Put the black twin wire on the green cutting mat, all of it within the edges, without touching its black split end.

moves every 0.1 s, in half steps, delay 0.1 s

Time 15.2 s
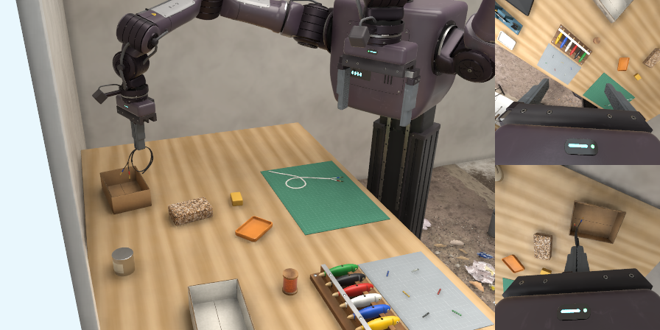C527 R434643552500600500433500574001e473561614 L554586465500600500425500566110e623519499

R604504489500476498500e502492520
R604504489500476498500
R602504491500476500500
R600504491500476500500
R602504489500478500500
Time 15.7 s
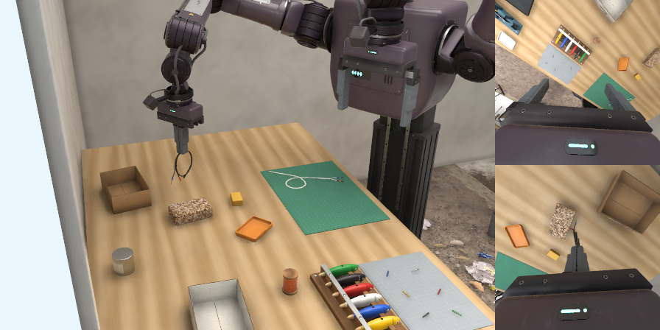C527 R464644549499600499416500555000e474558621 L554586465500600500425500566110e623519499

R602504489502478500500e502492480
R602504489502476498500e502490474
R602504489500476498500e502490472
R600504489500476498500
R600504489500476500500
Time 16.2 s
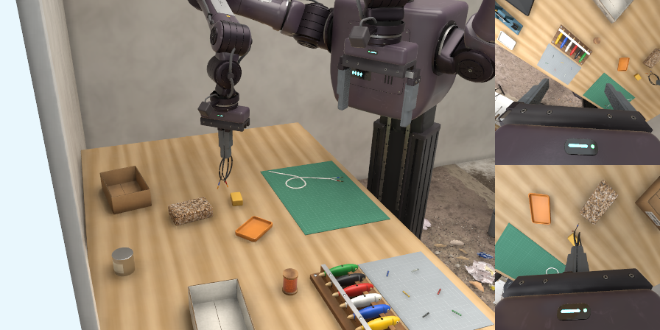C527 R489646546500600500407500537000e474557617 L554586465500600500425500566110e623519499

R602506489500478500500
R602506489500478500500
R602504489500476498500e515488436
R600506489500476498500e519488432
R598514489500476500500e521496424
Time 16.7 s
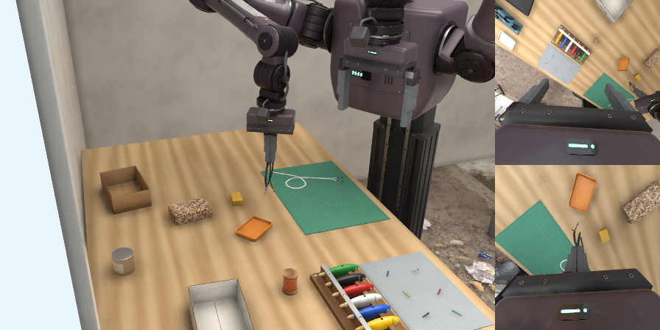C527 R516647543500600500401500516000e477554602 L554586465500600500425500566110e623519499

R594526491500476500500e525506418
R582540493500476498500e527516422
R564550493500478498500
R544552496498482500500
R532546500498484500500
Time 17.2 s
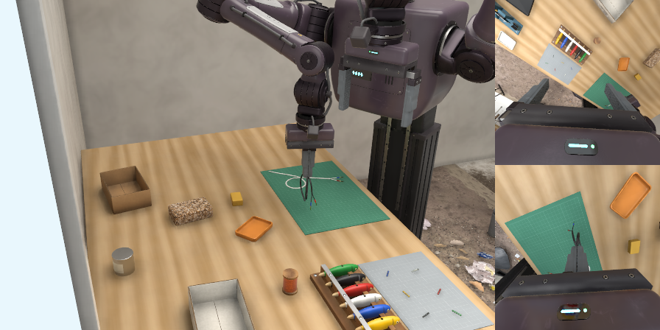C527 R539659540500600500400500493000e485558578 L554586464500600500425500566110e623519499

R534538510
R540532516
R544530518e516534466
R544532520e518538466
R540536518
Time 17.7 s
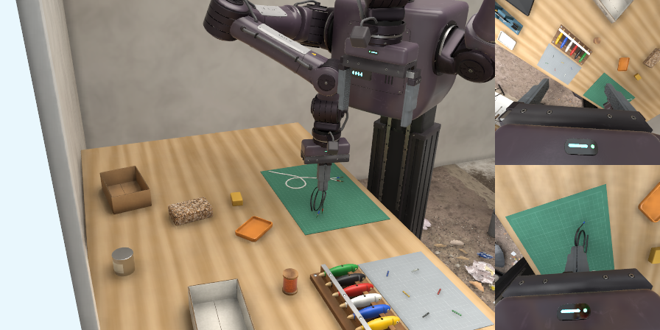C527 R548668543500600500401500489000e488564570 L554586465500600500425500566110e623519499

R536538516
R532538516
R526538514
R520532510
R512524508
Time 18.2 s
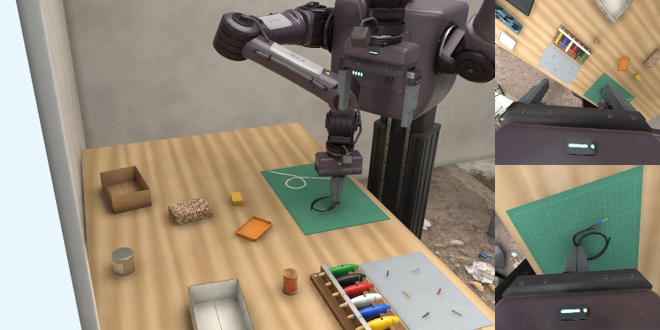C527 R557679546500600500401500489000e494574562 L554586464500600500425500566110e623519499

R506512504
hold
hold
hold
hold
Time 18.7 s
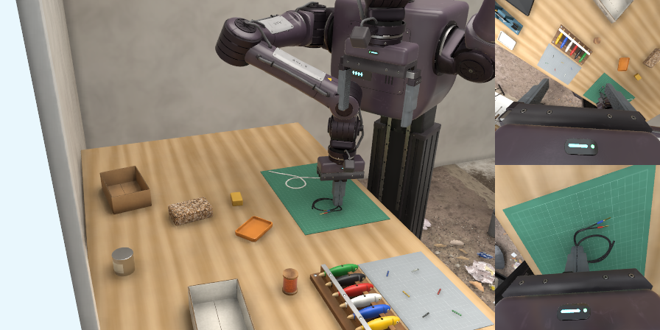C527 R558681547500600500401500489000e495577560 L554586464500600500425500566110e623519499

R498500502
R496500502
hold
hold
hold
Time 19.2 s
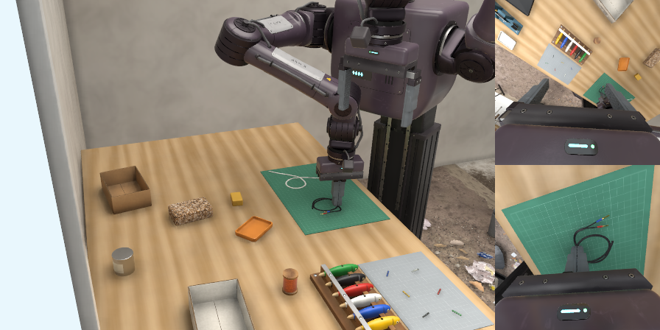C527 R557681547500600500401500489000e495577561 L554586464500600500425500566110e623519499

hold
hold
R500500502500500500526
hold
hold
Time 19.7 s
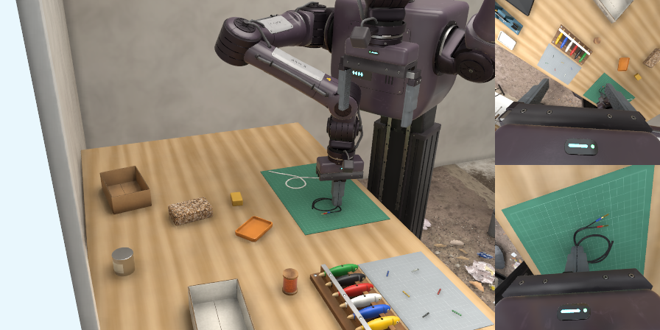C527 R557681547500600500401500489003e495577561 L554586464500600500425500566110e623519499

hold
R502500504
hold
R502490504
R502474502
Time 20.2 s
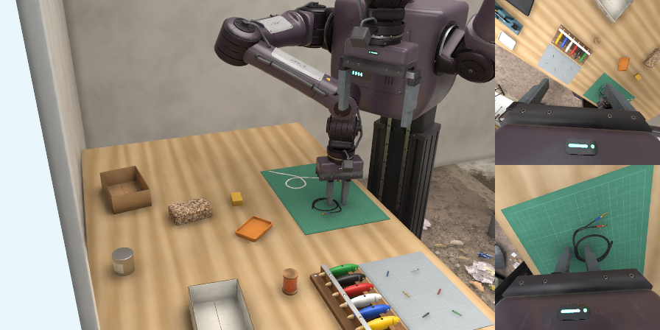C527 R557681547500600500401500489026e495577561 L554586464500600500425500566110e623519499

R500454502500500500540e496464508
R498434502500500500540
R500420502500500500540
R500416502500500500540
R500426502500500500540
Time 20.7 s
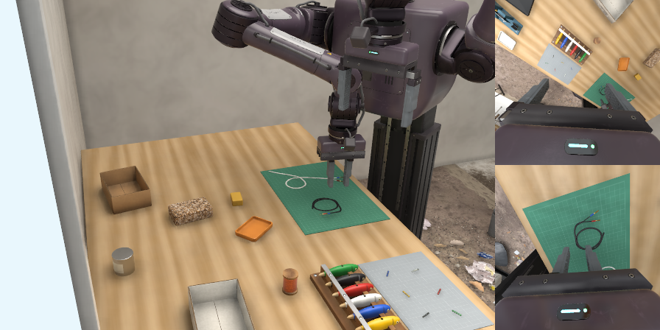C527 R557662547500600500401500489044e493564565 L554586464500600500425500566110e623519499

R500442502500500500540e496456520
R500462502500500500540e504460514
R502484502500500500537
R502496502
hold
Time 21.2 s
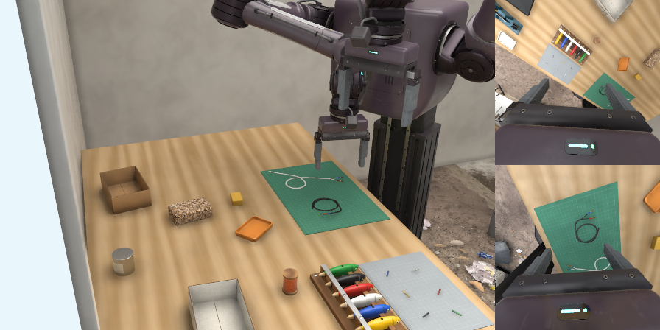C527 R557654547500600500401500489108e493557568 L554586464500600500425500566110e623519499

hold
hold
hold
hold
hold
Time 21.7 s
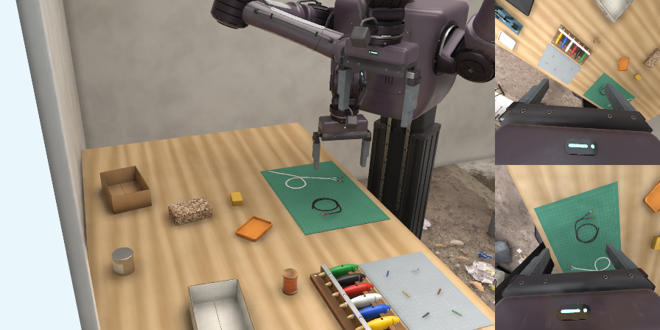C527 R557654547500600500401500489110e493557568 L554586464500600500425500566110e623519499

hold
hold
hold
hold
hold
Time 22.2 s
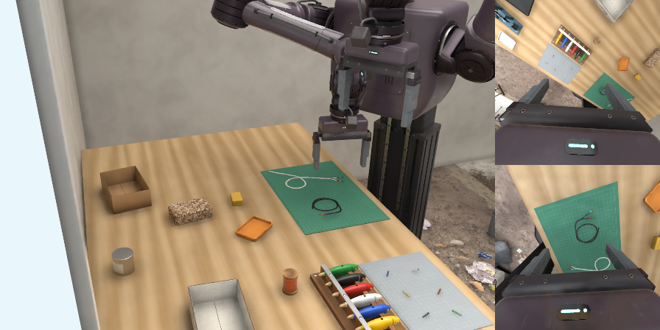C527 R557654547500600500401500489110e493557568 L554586464500600500425500566110e623519499

hold
hold
hold
hold
hold
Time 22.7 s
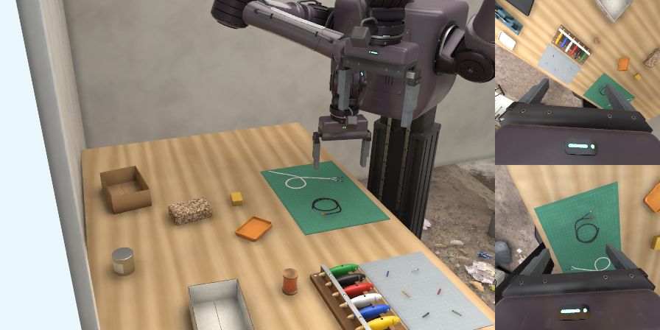C527 R557654547500600500401500489110e493557568 L554586464500600500425500566110e623519499

done
